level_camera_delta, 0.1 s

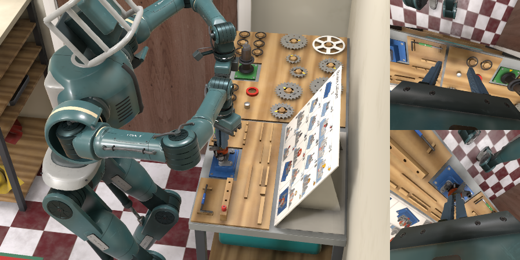R 15 1339 1424, 0 100 0, -77 0 64, 6. L 31 1315 1663, 0 100 -1, 18 1 98, 61. Base. Camera 1428, -3 67 74, 100 5 0

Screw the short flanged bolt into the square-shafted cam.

R499501500500555500494 L500500500
